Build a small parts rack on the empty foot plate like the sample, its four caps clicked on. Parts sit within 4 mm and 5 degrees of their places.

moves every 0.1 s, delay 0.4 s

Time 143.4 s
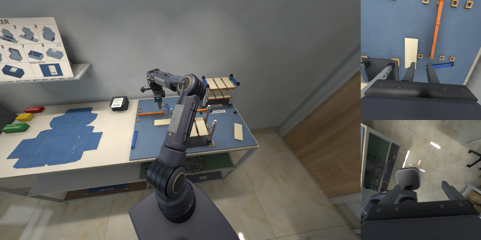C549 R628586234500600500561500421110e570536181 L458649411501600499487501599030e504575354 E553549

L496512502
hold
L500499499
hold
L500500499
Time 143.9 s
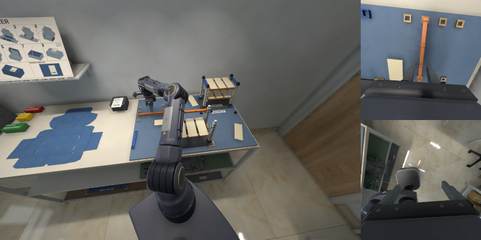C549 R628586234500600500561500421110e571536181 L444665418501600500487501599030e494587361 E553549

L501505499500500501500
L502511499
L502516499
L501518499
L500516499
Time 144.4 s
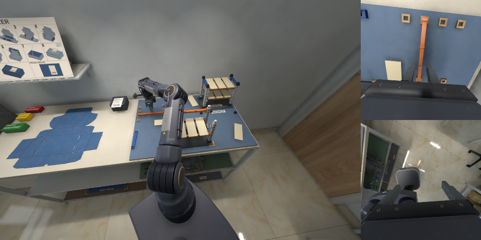C549 R628586234500600500561500421110e570536181 L444666418500600500487500599030e494588361 E553549

L499512498500500500470
L499506499
L500502499
hold
hold
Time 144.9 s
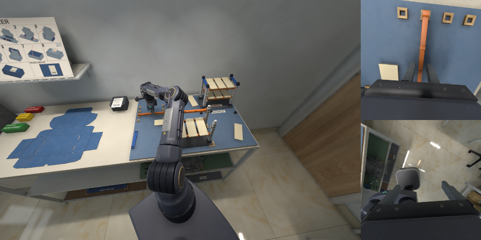C549 R628586234500600500561500421110e570536181 L444674418500600500487500599030e494592363 E553549

hold
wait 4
L500499498
hold
L501499498
hold
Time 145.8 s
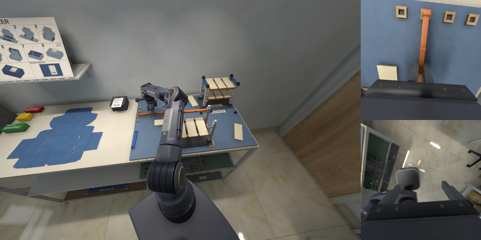C549 R628586234500600500561500421110e570536181 L444675418500600500487500599011e494592363 E553549

hold
L500490498
L500482498
L499477499501500500500e503491497
L499475499
L500468499
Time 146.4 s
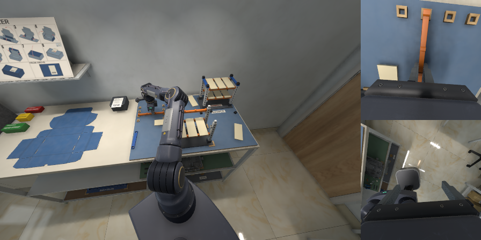C549 R628586234500600500561500421110e570536181 L444674418500600500487500599011e494591362 E553549

L500457499
L500445498
L501438498
L505434495e500474487
L511436490e506474485
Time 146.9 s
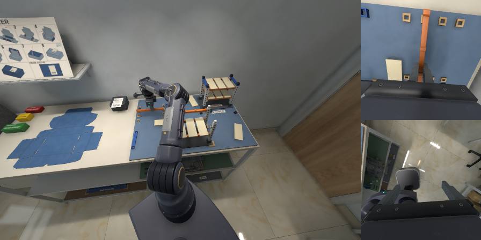C549 R628586234500600500561500421110e570536181 L444659418500600500487500599011e495584360 E553549

L521443482
L531452475
L541463467
L546477462e539468460
L549488460e541473457
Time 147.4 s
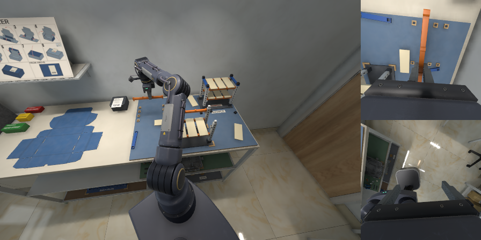C549 R628586234500600500561500421110e571536181 L449628414499600501487499599011e497569352 E553549

L552495459e541478454
L551499458e539483454
L551501458
L552500458
L551500459
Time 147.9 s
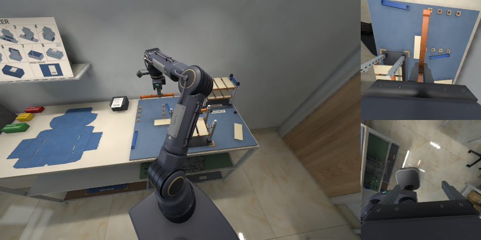C549 R628586234500600500561500421110e570536181 L472617397500600501487499599011e516553331 E553549

L552501459e534502451
L552502459e533507451
L552505459
L547508462
L538514469
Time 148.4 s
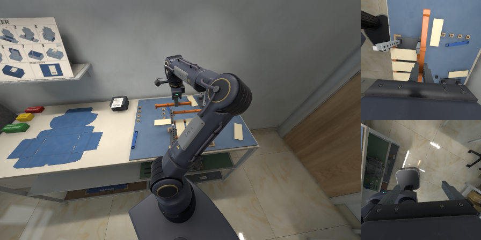C549 R628586234500600500561500421110e570536182 L498617376500600501487499599011e533549307 E553549

L526519478
L513521485
L504518489
L500510493
hold
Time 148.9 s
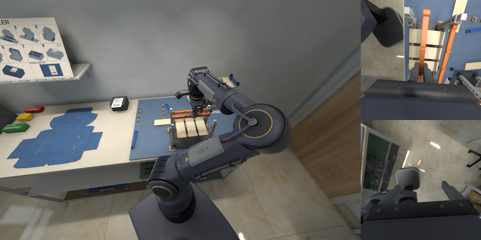C549 R628586234500600500561500421110e570536182 L520623359500600500487499599011e545554286 E553549

hold
hold
hold
L498500500
L498500501
L498500501
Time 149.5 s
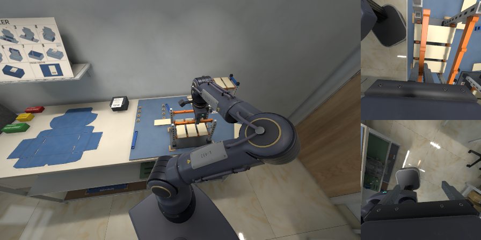C549 R628586234500600500561500421110e570536182 L522628356500600500487500599011e546555283 E553549

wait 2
L498499498500501500500
L498498497
L498498495
L499499493
L499500491
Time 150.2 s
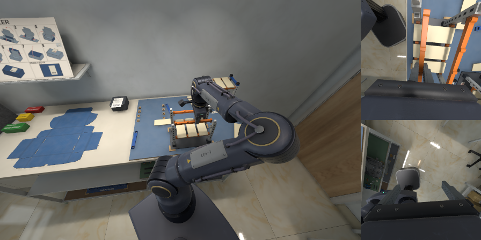C549 R628586234500600500561500421110e570536182 L522628357500600500487500599011e546555284 E553549

L500501491
L500501493e504504493
L499502495
L499503498
L499504499
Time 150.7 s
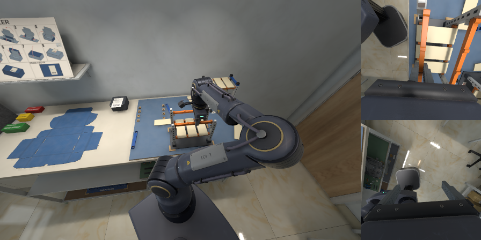C549 R628586234500600500561500421110e570536182 L522628353500600500488500599011e546555280 E553549

L499505500
L499506500
L499506500
L498506499
hold
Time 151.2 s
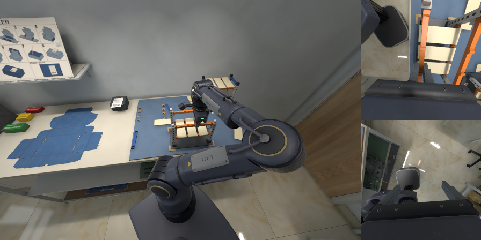C549 R628586234500600500561500421110e570536182 L522630352500600500488500599011e547556279 E553549

L499501500
hold
hold
L499501499500500500513
hold
hold
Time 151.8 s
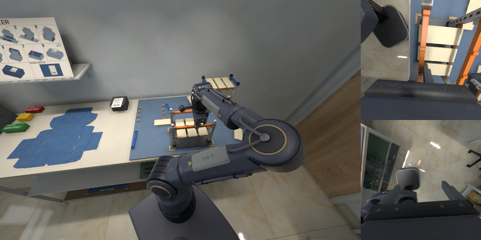C549 R628586234500600500561500421110e570536182 L522632352500600500488500599011e547556280 E553549

L499500500
hold
hold
hold
L499487500
L498476502
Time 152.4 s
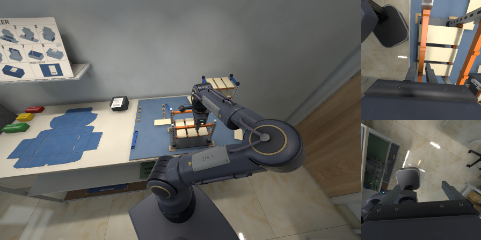C549 R628586234500600500561500421110e570536182 L522632352500600500488500599024e547557280 E553549

L497472507
L496477514500500500540
L492484530500500500540
L488492545500500500540
L484499555500500500540e493501557
L481504557e491505560
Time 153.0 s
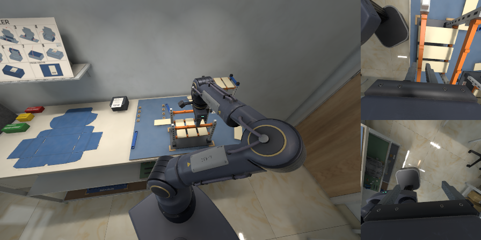C549 R628586234500600500561500421110e570536182 L521624354500600500488499599024e545554281 E553549

L474506554e486506558
L466507550e480507555
L456506540e476506548
L448507532e473505543
L445511523e473505538
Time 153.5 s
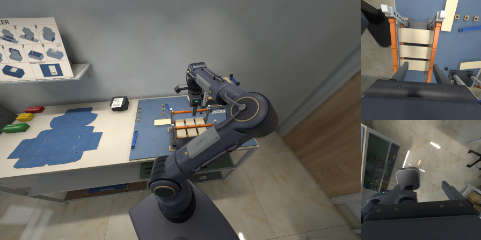C549 R628586234500600500561500421110e570536182 L514622378499600500488500599069e540555308 E553549

L447517516e475507533
L453529511e480511531
L462541509500500500500e485516530
L475551506e492520527
L484557503e496523524
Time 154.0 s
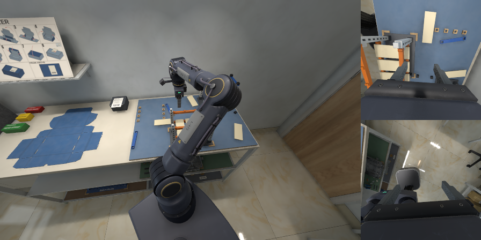C549 R628585234500600500561500421110e570536181 L491626395500600500488500599069e527557329 E553549

L492557500e501524520
L496555499e502525518
L499542499e502520513
L500528499e501514509
L500514499e501507504
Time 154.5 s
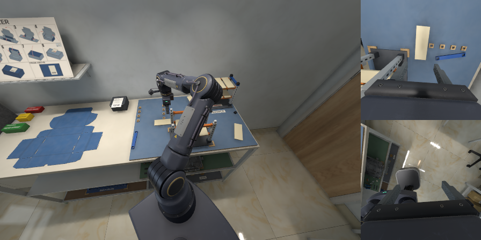C549 R628586234500600500561500421110e570536181 L476650399500600499488500599069e522568342 E553549

Le500503502
hold
hold
hold
hold
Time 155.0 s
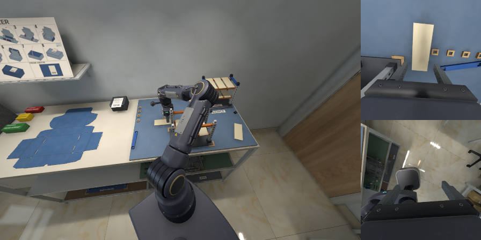C549 R628586234500600500561500421110e570536181 L476667399500600500488500599069e523574346 E553549

L500499498
hold
L500498499
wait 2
L500506498
L501514498501500499500
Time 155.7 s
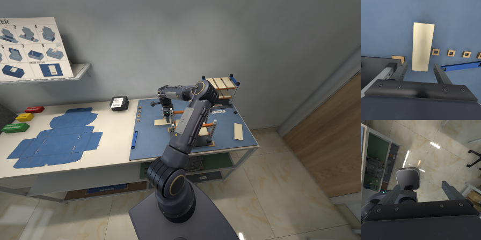C549 R628586234500600500561500421110e570536181 L476667399500600500488500599069e523574346 E553549

L500519498
L500519499
L499516499
L500513499500500500474
L500508499
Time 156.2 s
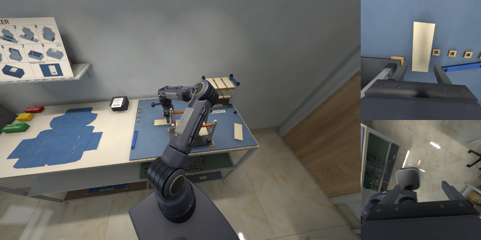C549 R628586234500600500561500421110e570536181 L476670399500600501488499599069e522576347 E553549

L500504499
hold
hold
hold
hold
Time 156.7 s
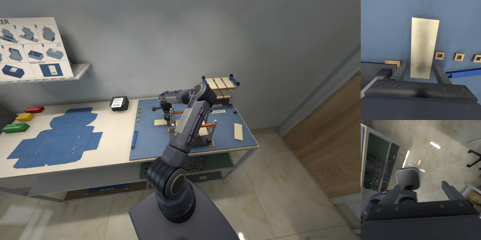C549 R628586234500600500561500421110e570536181 L476677398500600500488500599060e522579349 E553549

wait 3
L499500499
hold
hold
L499488499e502496497
L499474499e502488492
L499458499e501480487
L500449499e500476484
L500442499500501500500e499474482
L500440499500504500500e497473481
